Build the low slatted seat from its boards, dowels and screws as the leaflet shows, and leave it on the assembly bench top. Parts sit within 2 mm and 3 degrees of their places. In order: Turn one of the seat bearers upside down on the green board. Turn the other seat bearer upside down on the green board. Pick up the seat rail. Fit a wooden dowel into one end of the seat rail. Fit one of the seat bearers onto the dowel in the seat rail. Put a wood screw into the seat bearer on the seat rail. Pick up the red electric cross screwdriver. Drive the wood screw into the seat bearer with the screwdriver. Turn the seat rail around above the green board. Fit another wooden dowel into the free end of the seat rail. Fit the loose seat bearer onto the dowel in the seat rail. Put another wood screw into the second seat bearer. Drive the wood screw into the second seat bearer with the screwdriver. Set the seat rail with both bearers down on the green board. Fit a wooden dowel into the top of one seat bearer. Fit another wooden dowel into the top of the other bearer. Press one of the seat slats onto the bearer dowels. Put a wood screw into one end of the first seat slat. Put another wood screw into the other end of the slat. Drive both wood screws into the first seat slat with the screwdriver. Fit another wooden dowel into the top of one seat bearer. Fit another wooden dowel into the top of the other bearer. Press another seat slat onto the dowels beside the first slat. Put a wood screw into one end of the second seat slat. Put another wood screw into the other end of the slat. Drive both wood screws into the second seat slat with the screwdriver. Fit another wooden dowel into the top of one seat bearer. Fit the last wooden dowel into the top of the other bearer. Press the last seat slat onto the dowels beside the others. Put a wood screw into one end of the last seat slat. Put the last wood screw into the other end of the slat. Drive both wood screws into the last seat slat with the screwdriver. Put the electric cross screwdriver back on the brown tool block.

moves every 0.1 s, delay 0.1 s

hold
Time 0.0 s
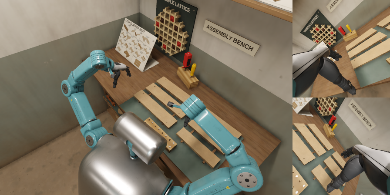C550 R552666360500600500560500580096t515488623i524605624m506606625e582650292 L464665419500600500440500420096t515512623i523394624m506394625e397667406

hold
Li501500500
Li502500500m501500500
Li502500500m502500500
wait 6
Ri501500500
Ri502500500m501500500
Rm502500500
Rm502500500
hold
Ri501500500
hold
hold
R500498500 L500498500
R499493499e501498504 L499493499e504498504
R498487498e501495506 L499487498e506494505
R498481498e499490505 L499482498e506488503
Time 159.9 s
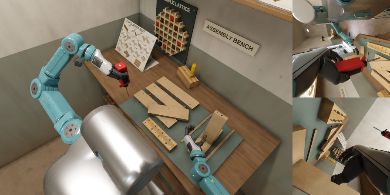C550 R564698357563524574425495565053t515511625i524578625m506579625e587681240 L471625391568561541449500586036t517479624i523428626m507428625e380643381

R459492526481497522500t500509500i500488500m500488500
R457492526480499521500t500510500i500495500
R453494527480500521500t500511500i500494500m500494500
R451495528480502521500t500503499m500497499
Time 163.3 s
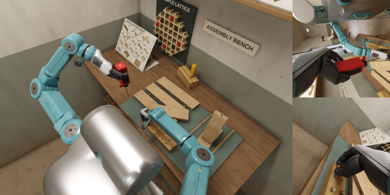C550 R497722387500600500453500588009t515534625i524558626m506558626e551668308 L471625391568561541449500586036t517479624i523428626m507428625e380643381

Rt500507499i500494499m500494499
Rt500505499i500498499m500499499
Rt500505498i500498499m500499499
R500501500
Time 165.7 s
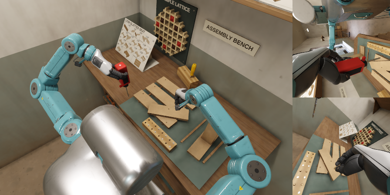C550 R541664374500600501478499598000t515539624i525553625m507553626e579636288 L471625391568561540449500586036t517479624i523428626m507428625e380643381

R552472484499508500500
R552476483500508500500
R551480483500509499500
R549485485500509499500
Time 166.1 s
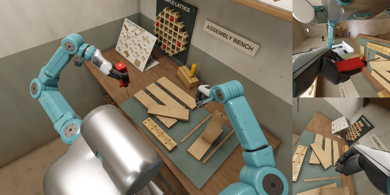C550 R563652367499600500489500599000t515539624i525553625m507553626e584632279 L471625391568561540449500586036t517479624i523428626m507428625e380643381

R545492487500508500500
R538500488500508500500
R529508491499507500500
R518513494499505499500
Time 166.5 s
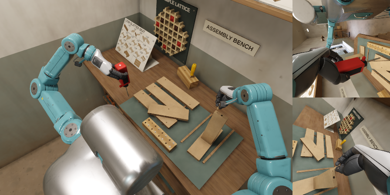C550 R582648361499600500502500600000t515539624i525553625m507553626e587631273 L471625391568561540449500586036t517479624i523428626m507428625e380643381

R508516497500502499500
R502512499
R500506500
hold
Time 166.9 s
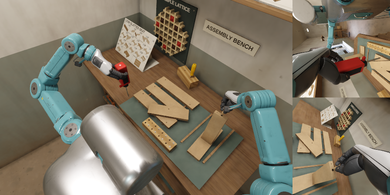C550 R587653360500600500506500600000t515539624i525553625m507553626e588635270 L471625391568561540449500586036t517479624i523428626m507428625e380643381

hold
R500500500
hold
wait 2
R501505499e501498498
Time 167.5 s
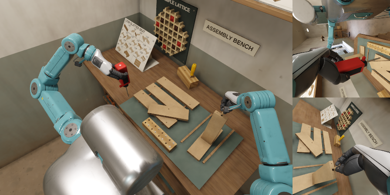C550 R587654360500600500506500600000t515539624i525553625m507553626e588635270 L471625391568561541449500586036t517479624i523428626m507428625e380643381

R502509499
R502507499
hold
hold
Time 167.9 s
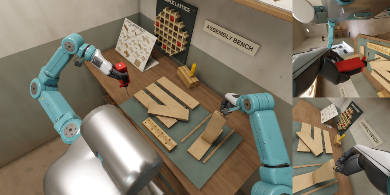C550 R587656359500600500506500600000t515539624i525553625m507553626e589635269 L471625391568561540449500586036t517479624i523428626m507428625e380643381

R500500500
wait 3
R500500500502500500500
R500500499503500499500
hold
hold
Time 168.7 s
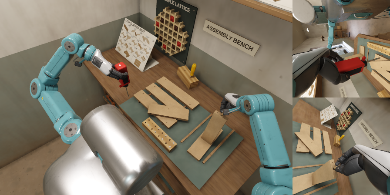C550 R587656360501600502506498600000t515539624i525553625m507553626e589636268 L471625391568561540449500586036t517479624i523428626m507428625e380643381

hold
hold
R500500500501500500500
hold
hold
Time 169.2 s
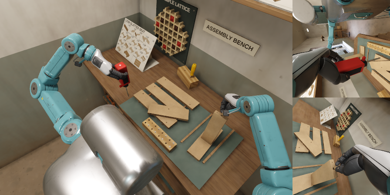C550 R587656360501600503506497600000t515539624i525553625m507553626e590636267 L471625391568561541449500586036t517479624i523428626m507428625e380643381

hold
R499501499502500499500
R499501499504500498500
hold
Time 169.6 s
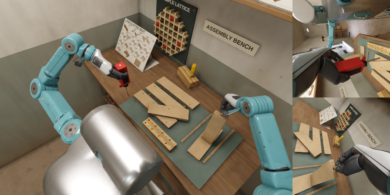C550 R587657360502600505506494600000t515539624i525553625m507553626e590636267 L471625391568561540449500586036t517479624i523428626m507428625e380643381

hold
R500500500
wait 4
R500501500
hold
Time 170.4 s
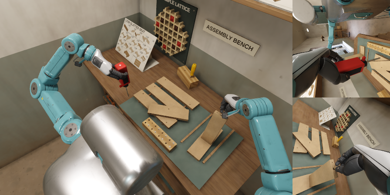C550 R587657359503600507506493600000t515539624i525553625m507553626e590637265 L471625391568561541449500586036t517479624i523428626m507428625e380643381

R500502499
R500503499
R500503500
R500503500
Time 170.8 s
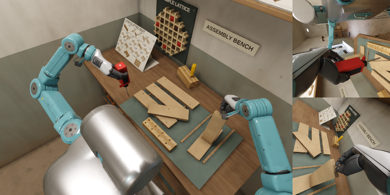C550 R587658359503600507506493600000t515539625i525552625m507552625e591638265 L471625391568561541449500586036t517479624i523428626m507428625e380643381

R501504500
hold
hold
R500502500
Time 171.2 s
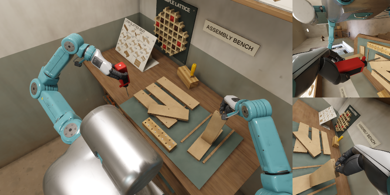C550 R587658359503600507506493600000t515539624i525552625m506552625e591638265 L471625391568561541449500586036t517479624i523428626m507428625e380643381

hold
hold
hold
hold
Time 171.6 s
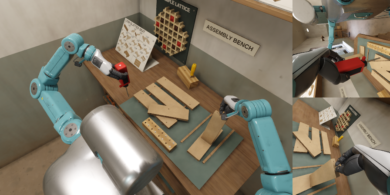C550 R587659359503600507506493600000t515539624i525552625m506552625e591638265 L471625391568561541449500586036t517479624i523428626m507428625e380643381

hold
hold
hold
hold
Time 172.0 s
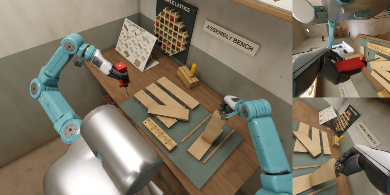C550 R587659359503600507506493600000t515539624i525552625m506552625e591638265 L471625391568561541449500586036t517479624i523428626m507428625e380643381

hold
hold
hold
hold
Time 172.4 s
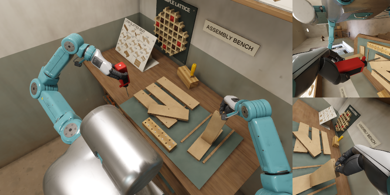C550 R587659359503600507506493600000t515539624i525552625m506552625e591638265 L471625391568561541449500586036t517479624i523428626m507428625e380643381

hold
hold
hold
hold
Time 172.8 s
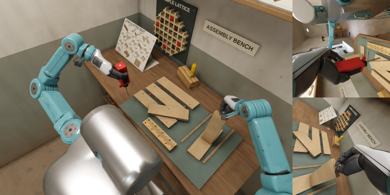C550 R587659359503600507506493600000t515539624i525552625m506552625e591638265 L471625391568561541449500586036t517479624i523428626m507428625e380643381

hold
hold
hold
hold
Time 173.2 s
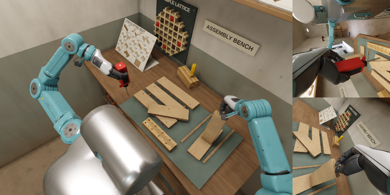C550 R587659359503600507506493600000t515539624i525552625m506552625e591638265 L471625391568561541449500586036t517479624i523428626m507428625e380643381

hold
hold
hold
hold
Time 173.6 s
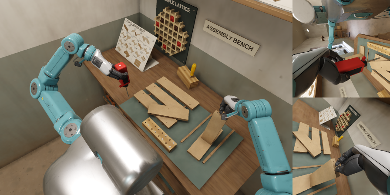C550 R587659359503600507506493600000t515539624i525552625m506552625e591638265 L471625391568561541449500586036t517479624i523428626m507428625e380643381

hold
hold
hold
hold
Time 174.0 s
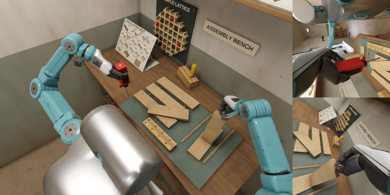C550 R587659359503600507506493600000t515539624i525552625m506552625e591638265 L471625391568561541449500586036t517479624i523428626m507428625e380643381

hold
hold
hold
hold
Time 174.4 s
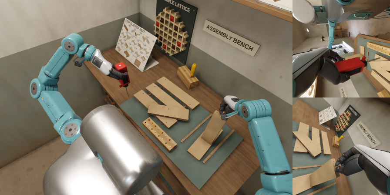C550 R587659359503600507506493600000t515539624i525552625m506552625e591638265 L471625391568561541449500586036t517479624i523428626m507428625e380643381

hold
hold
hold
hold
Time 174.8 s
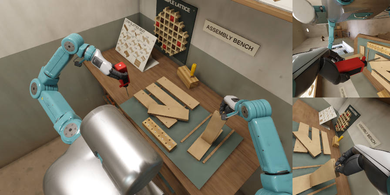C550 R587659359503600507506493600000t515539624i525552625m506552625e591638265 L471625391568561541449500586036t517479624i523428626m507428625e380643381

hold
hold
hold
hold
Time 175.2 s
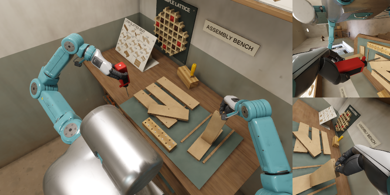C550 R587659359503600507506493600000t515539624i525552625m506552625e591638265 L471625391568561541449500586036t517479624i523428626m507428625e380643381

hold
hold
hold
hold
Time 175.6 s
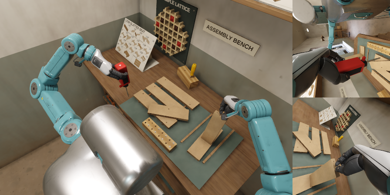C550 R587659359503600507506493600000t515539624i525552625m506552625e591638265 L471625391568561541449500586036t517479624i523428626m507428625e380643381

hold
Rt500498501i500503501m500505501
Rt500478503i503521504m501525504
Rt500460501i501541501m502543501
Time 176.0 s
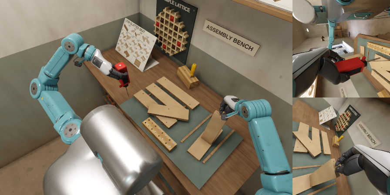C550 R587659359503600507506493600003t515537625i525555626m507555626e591638265 L471625391568561541449500586036t517479624i523428626m507428625e380643381

R500499500t500459498i500538499m500541498
R500499500i497526496
hold
hold
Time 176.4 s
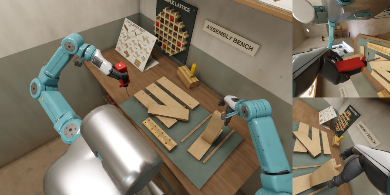C550 R587659359503600507506493600089t515495625i525598626m507600626e591638265 L471625391568561541449500586036t517479624i523428626m507428625e380643381

R500499500
R500496500
R500492500
R500487500
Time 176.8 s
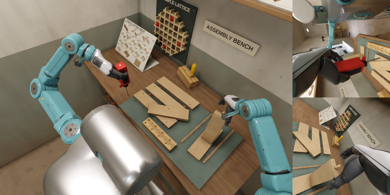C550 R587657359503600507506493600093t515493624i524600625m507601625e591638265 L471625391568561541449500586036t517479624i523428626m507428625e380643381

R499481500
R493481506
R482486516499501500500
R471497526499502501500
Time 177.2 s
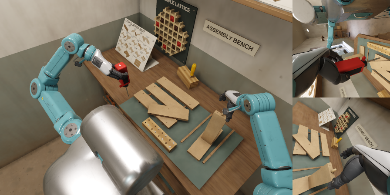C550 R585651361503600507506493600093t515493624i524600625m507601625e589635267 L471625391568561541449500586036t517479624i523428626m507428625e380642381

R464509533499502501500
R461520536500502502500e484500533
R459528537500502502500
R460534536500502502500
